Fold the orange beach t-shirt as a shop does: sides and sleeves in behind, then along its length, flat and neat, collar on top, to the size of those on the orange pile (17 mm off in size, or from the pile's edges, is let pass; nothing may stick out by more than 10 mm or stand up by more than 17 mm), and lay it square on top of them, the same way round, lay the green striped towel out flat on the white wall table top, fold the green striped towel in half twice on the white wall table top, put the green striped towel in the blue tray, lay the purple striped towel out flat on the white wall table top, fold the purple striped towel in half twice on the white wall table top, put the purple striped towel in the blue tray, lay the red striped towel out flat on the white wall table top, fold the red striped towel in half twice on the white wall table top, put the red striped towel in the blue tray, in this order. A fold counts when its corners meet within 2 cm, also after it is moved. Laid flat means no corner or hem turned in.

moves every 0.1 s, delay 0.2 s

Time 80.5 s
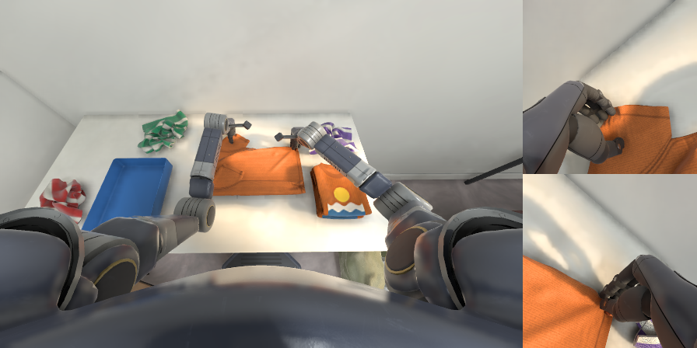C562 R537659372500600500499500600000t515541625i522553626m504550626r487547622l472549609e591607286 L467660387500600500501500400036t514479624i521428625m504428625r487427621l473425609e455620284 E500562

Lt501500501
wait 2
Lt500495500i500504500m500505500r500505500l500504500
Lt500494500
L500502499t500493499i500505500m500505500r500505500l500504500
Lt500494499i500505500m500505500r500505500l500505500
Lt500494500i500505500m500505500l500505500
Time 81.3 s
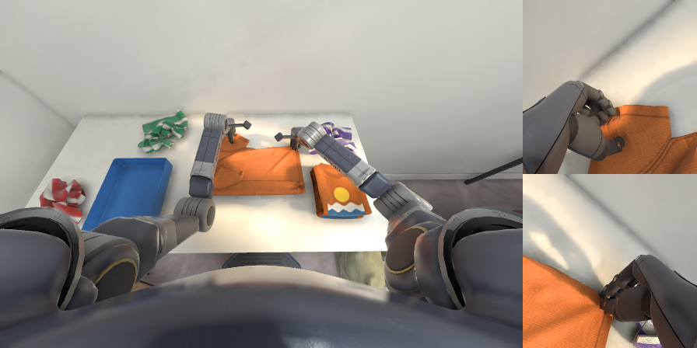C562 R537659372500600500499500600000t515541625i522553626m504550626r487547622l472549609e590607287 L467660387500600500501500400030t515476625i521431625m504431625r487431621l472428610e455620284 E500562

Li500505500m500505500r500505500l500506500
Lt500496500i500505500m500505500r500505500l500506500
Lt500495500i500505500m500505500r500505500l500506500
Lt501494500i500505500m500505500r500505500l500506500
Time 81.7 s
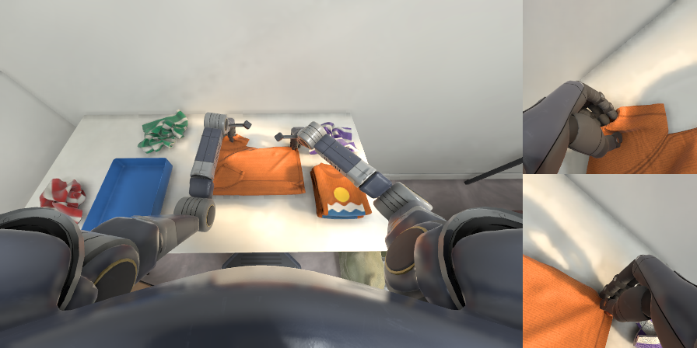C562 R537659372500600500499500600000t515541625i522553626m504550626r487547622l472549609e590607287 L467660387500600500501500400018t515470625i521437625m504437625r487437621l472435610e455620284 E500562

Lt501494500i500505500m500505500r500505500l500506500
Lt500494500i500505500m500505500r500505500l500506500
Lt500494500i500506500m500506500r500505500l500506500
Lt500493500i500506500m500506500r500505500l501506500
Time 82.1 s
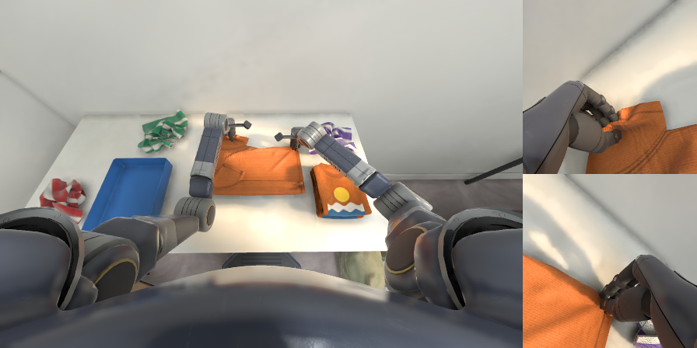C562 R537659372500600500499500600000t515541625i522553626m504550626r487547622l472549609e590607287 L467660387500600500501500400007t515465625i521443626m504443626r487443622l472443610e455620284 E500562

Lt500492499i500506499m500506499r500505500l501505499
Lt501494498i499503499m500502499r500505500
Lt502479492i498511496m501506497
Lt504465484i498519492m501510495
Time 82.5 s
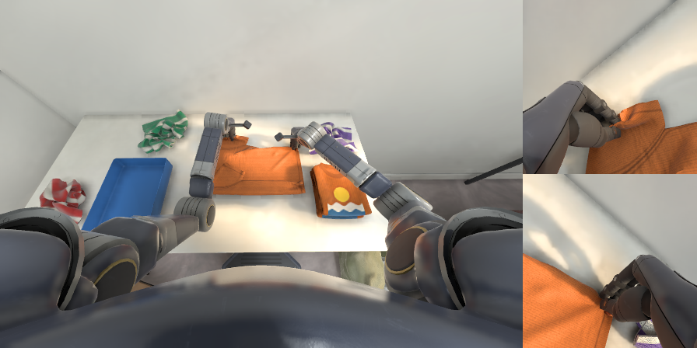C562 R537659373500600500499500600000t515541625i522553626m504550626r487547622l472549609e590607287 L467660387500600501501501400000t515462626i522447626m504449626r487450622l472450609e455620284 E500562

Lt506458477i498524488m501512493
hold
hold
Lm503510495
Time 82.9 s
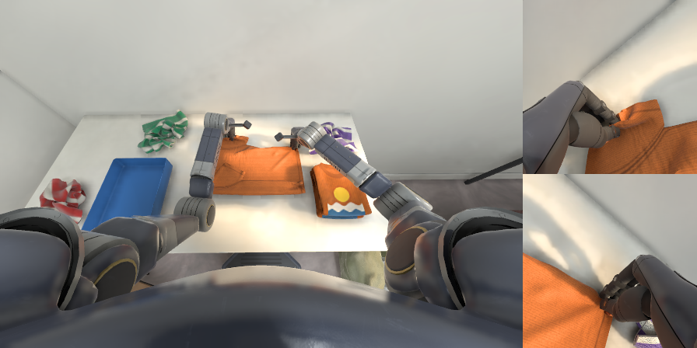C562 R537659373500600500499500600000t515541625i522553626m504550626r487547622l472549609e590607287 L467660387500600500501500400000t514461625i520447626m503450626r487453622l473451609e455620284 E500562

hold
hold
Lt505459478
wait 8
L498500499
L497498499
L495495500
R500498499 L494492501t505459478
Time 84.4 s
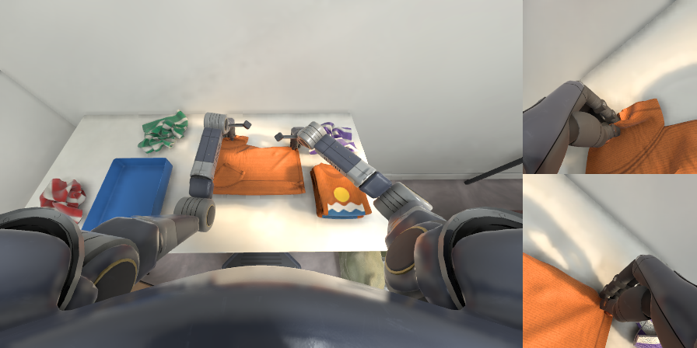C562 R537659373500600500499500600000t515541625i522553626m504550626r487547622l472549609e590607287 L467660387500600500501500400000t515460625i521447626m502451625r487453622l473451609e455620284 E500562

R500497499 L493490500
R500497499 L492489499
R500497499 L492489499i497525488
L493491500
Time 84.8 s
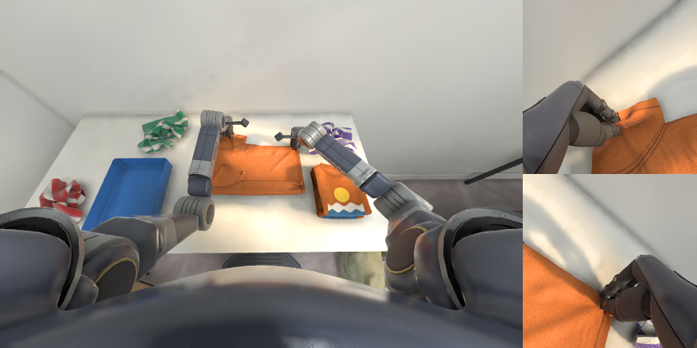C562 R537658372500600500499500600000t515541625i522553626m504550626r487547622l472549609e591607286 L464657387500600500501500400000t515460625i521446627m502451625r487453622l473451609e455620284 E500562

R500498498 L495493500
L496495499
hold
hold
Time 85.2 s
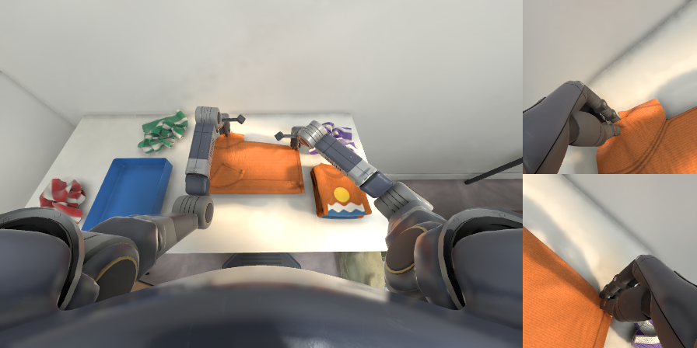C562 R537657372500600500499500600000t515541625i522553626m504550626r487547622l472549609e591607286 L461654387500600500501500400000t515459625i522446627m502451625r487453622l473451609e454619285 E500562

L500499499
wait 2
R500498498502500500500 L499497496502500500500
R500496496504500500500 L499494492504500500500
R500495494506500500500 L500491488506500500500
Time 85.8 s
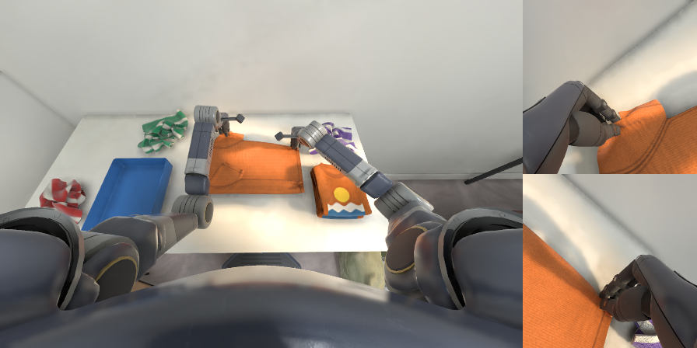C562 R537657372500600500499500600000t515541625i522553626m504550626r487547622l472549609e591607286 L461653387500600500501500400000t515459625i522446627m502451625r487453622l473451609e454619285 E500562

R499494492507500500500 L500488485507500500500
R500494491507500500500e503506487 L500488482507500500500
R500494491506500500500e503505488 L500488480506500500500
R500495492505500500500e502505489 L500489479505500500500
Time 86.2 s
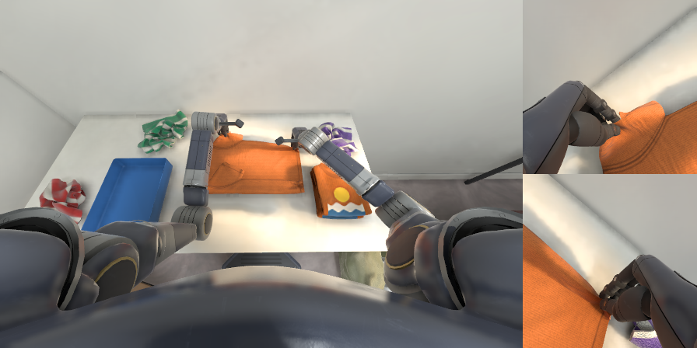C562 R537655370500600510499490600000t515541625i522553626m504550626r487547622l472549609e592610281 L461649382500600510501510400000t515459625i522446627m502451625r487453622l473451609e453623279 E500562

R499496491504500500500 L500490479504500500500
R499496491504500500500 L500491479504500500500
R500496491504500499500 L500492478504500500500
R500497491504500499500 L500494477504500500500
